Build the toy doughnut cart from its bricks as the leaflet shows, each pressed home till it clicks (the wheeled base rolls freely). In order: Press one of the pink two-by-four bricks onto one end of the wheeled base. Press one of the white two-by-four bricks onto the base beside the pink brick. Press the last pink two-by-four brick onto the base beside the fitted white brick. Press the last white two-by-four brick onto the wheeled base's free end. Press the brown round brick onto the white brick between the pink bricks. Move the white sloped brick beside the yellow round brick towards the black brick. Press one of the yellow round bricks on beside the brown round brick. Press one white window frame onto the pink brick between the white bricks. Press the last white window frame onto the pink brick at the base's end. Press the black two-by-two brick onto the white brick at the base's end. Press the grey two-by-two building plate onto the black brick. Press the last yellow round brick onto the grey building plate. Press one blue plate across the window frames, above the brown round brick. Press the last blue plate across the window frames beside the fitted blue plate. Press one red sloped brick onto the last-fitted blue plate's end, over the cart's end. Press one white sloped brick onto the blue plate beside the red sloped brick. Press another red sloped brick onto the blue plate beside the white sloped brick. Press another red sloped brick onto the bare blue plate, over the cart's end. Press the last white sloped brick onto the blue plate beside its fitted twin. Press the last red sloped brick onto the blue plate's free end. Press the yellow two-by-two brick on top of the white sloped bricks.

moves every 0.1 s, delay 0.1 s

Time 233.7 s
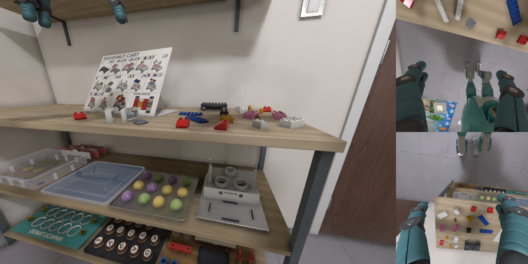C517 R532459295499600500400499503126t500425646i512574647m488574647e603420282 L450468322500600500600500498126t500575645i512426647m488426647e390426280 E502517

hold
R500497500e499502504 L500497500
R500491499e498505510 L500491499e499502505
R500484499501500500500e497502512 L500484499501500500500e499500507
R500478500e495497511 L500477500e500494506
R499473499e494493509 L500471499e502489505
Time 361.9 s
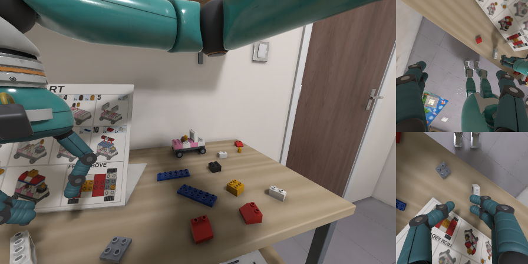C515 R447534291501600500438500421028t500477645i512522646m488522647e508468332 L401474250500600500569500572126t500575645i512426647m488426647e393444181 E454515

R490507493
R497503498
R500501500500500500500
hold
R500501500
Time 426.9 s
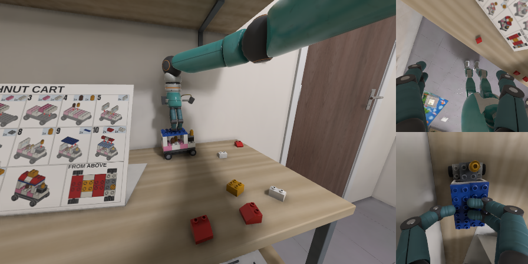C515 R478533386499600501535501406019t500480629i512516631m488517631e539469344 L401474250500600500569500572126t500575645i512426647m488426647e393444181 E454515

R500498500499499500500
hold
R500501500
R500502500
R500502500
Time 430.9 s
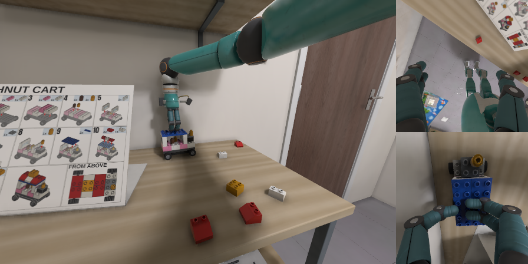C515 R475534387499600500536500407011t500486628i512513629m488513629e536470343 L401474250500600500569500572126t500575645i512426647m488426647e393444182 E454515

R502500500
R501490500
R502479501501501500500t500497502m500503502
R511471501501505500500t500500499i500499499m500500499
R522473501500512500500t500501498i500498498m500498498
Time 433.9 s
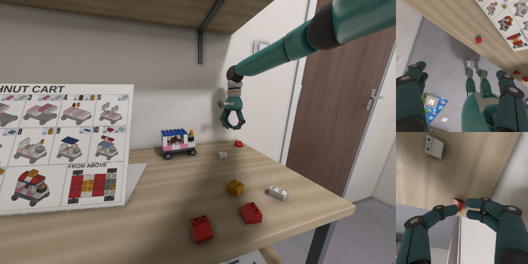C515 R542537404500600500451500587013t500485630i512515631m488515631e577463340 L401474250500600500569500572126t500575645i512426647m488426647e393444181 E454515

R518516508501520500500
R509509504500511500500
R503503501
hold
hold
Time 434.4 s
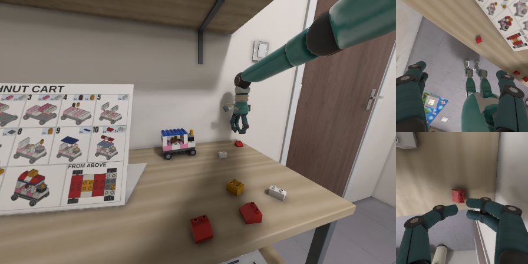C515 R550542408500600500480500598013t500485630i512515631m488515631e577466341 L401474250500600500569500572126t500575645i512426647m488426647e393444181 E454515

R499509499
R499518499
R499522499
R500519500
R500514500
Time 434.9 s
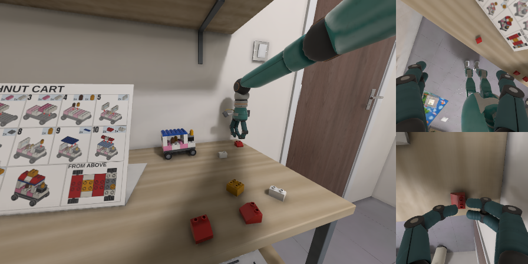C515 R550550407500600500480500598013t500485630i512515631m488515631e576469341 L401474250500600500569500572126t500575645i512426647m488426647e393444181 E454515

R500510500
R500505500
hold
hold
Rt500505500i500495500m500495500
hold
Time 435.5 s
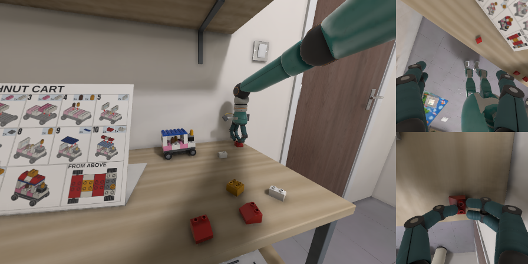C515 R550553407500600500480500598013t500485630i512515631m488515631e575471341 L401474250500600500569500572126t500575645i512426647m488426647e393444181 E454515

Ri500495500m500495500
Rt500504500i500495500m500495500
Rt500504500i500495500m500495500
Rt500500499i500499499m500500499
Rt500502497i500498498m500499498
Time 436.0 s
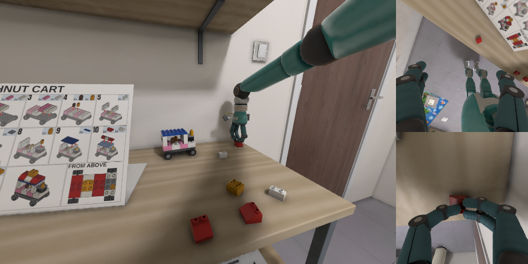C515 R550553408500600500480500598003t500489631i512509632m488509632e575471341 L401474250500600500569500572126t500575645i512426647m488426647e393444181 E454515

Rt500503496i500497497m500498498
Rt500502497i500498498m500499499
Rt500502498
Ri500498499
Rm500499500
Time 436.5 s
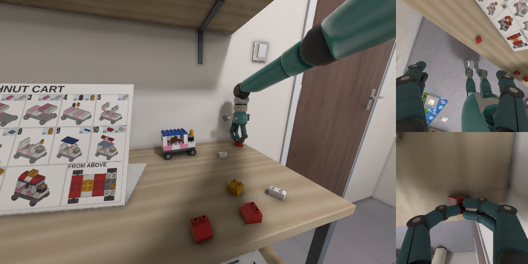C515 R550553407500600500480500598003t500489629i512509630m488509630e575471341 L401474250500600500569500572126t500575645i512426647m488426647e393444181 E454515

hold
R500494500
R500482500
R494471498500495500500
R483465495500485500500
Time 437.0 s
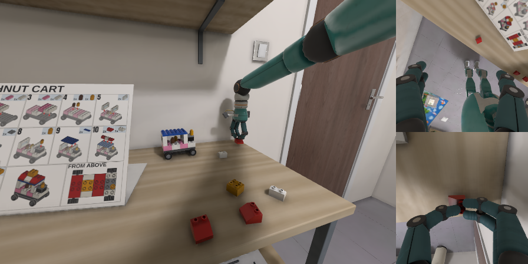C515 R550548407500600500479500598003t500489629i512509631m488509630e576469341 L401474250500600500569500572126t500575645i512426647m488426647e393444181 E454515

R475467492500476500500
R470475491499470500500e493488501
R470483491499468500500
R469487491499467500500
R471490491499467500500
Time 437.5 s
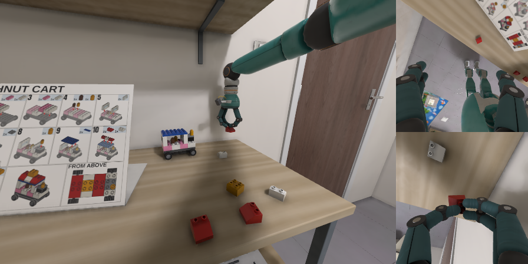C515 R535534403500600500434500575003t500489629i512509631m488509630e575462341 L401474250500600500569500572126t500575645i512426647m488426647e393444181 E454515

R473491491499467500500
R474492491500466501500
R474494491500466501500
R474494492499467501500
R475494493499468500500e486498502
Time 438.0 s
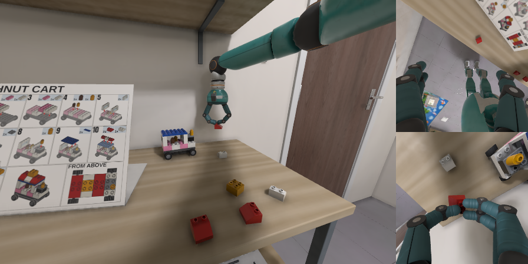C515 R520530398500600499402500521003t500489629i512509631m488509630e569463342 L401474250500600500569500572126t500575645i512426647m488426647e393444181 E454515

R476494493499467500500e485497502
R476494492499467501500
R476494492499467501500
R476494492500466501500
R476494493500466501500
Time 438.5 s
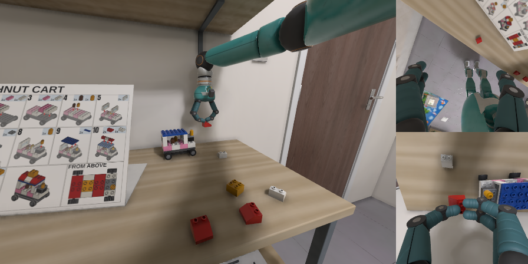C515 R507526393500600498409499460003t500489629i512509631m488509630e562463344 L401474250500600500569500572126t500575645i512426647m488426647e393444181 E454515

R476495492499467501500
R475494492499467501500
R475494492500467501500e482498501
R474494492500467501500e481497500
R474493492500467501500
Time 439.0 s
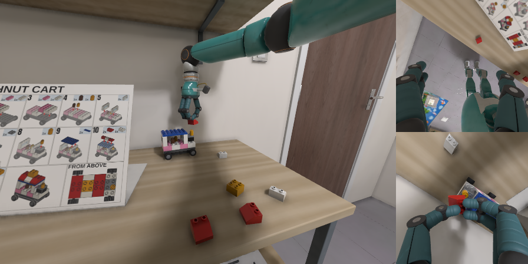C515 R493523389500600498450498413003t500489629i512509631m488509630e553463344 L401474250500600500569500572126t500575645i512426647m488426647e393444181 E454515

R473494491500467501500
R470494490499467501500
R468497490499467501500
R464501489500467501500
R469507490500471501500
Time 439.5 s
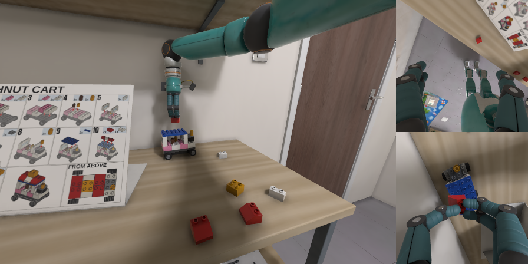C515 R477521384500600497511497401003t500489629i512509631m488509630e540464344 L401474250500600500569500572126t500575645i512426647m488426647e393444181 E454515

R478514493500478501500
R489515496500487500500
R496508498500494500500t500502500i500497499m500498499
hold
hold
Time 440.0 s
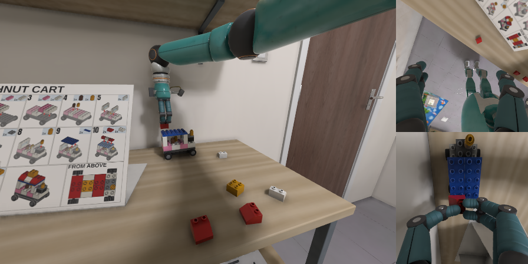C515 R469526381500600497539497408003t500489630i512509631m488508630e531467342 L401474250500600500569500572126t500575645i512426647m488426647e393444181 E454515

hold
R501504500503500502500e510497503
R502507500506500504500t500503498m500498499
R503506499
R501503499
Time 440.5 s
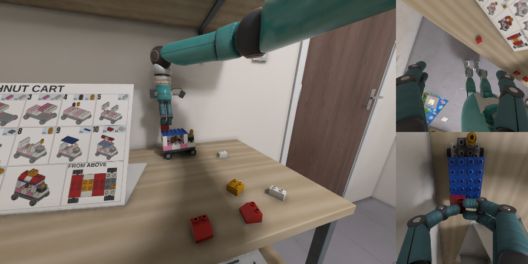C515 R469527381497600502539503408003t500489630i512509631m488508630e535466343 L401474250500600500569500572126t500575645i512426647m488426647e393444181 E454515

R500504500
R499503500
hold
hold
hold
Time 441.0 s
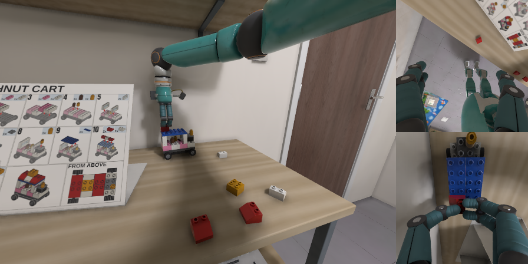C515 R469528381497600502539503408003t500489630i512509631m488508630e536467343 L401474250500600500569500572126t500575645i512426647m488426647e393444181 E454515

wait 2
Rt500501500i500499500m500499500
Rt500499500i500501500m500501500
Rt500498500i500502500m500502500
Rt500496500i500504500m500504500
Rt500495500i500506500m500506500
hold
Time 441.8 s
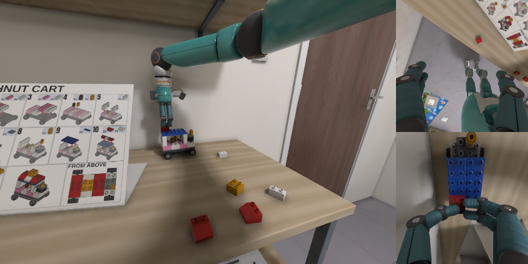C515 R469528381497600502539503408006t500487630i512510631m488510630e536467343 L401474250500600500569500572126t500575645i512426647m488426647e393444181 E454515

Rt500498499i500503500
hold
hold
Ri500501500m500501500
R501500499500502499500
R501499497499504497500m500501500
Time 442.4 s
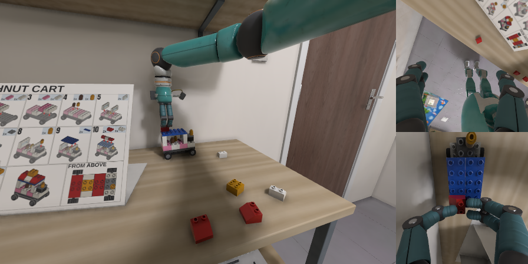C515 R469528381497600502539503408015t500483629i512515631m488515630e536467343 L401474250500600500569500572126t500575645i512426647m488426647e393444181 E454515

R500501497
R500505498499501499500
R501508500
R501508500t500499501
R501510500
